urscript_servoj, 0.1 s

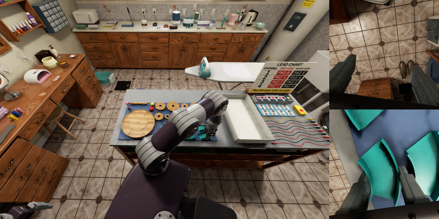R joints 124 59 17 80 -1 23 36, -188 -550 34, 0 0 -100, 34 -94 0, 50. L joints -2 21 21 107 0 32 2, 418 173 220, 0 0 -100, 0 100 0, 94. Torso joints 807. Base. Head -69 52. Camera -34 -72 856, 22 -57 -79, -93 -36 0
servoj([2.1703, 1.0379, 0.2968, 1.4046, -0.0099, 0.4020, 0.6294]) # right
rq_move(118) # right
servoj([-0.0397, 0.3591, 0.3628, 1.8640, 0.0006, 0.5566, 0.0392]) # left
rq_move(0) # left
set_torso([0.807])
set_base([0.000, 0.000, 0.0000])
set_head([-1.2073, 0.9084])

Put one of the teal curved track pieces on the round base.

servoj([2.1699, 0.9765, 0.2982, 1.4475, -0.0115, 0.4174, 0.6305]) # right
rq_move(132) # right
servoj([-0.0382, 0.3597, 0.3629, 1.8636, 0.0015, 0.5564, 0.0369]) # left
set_base([0.000, 0.000, 0.0001])
set_head([-1.2048, 0.9085])
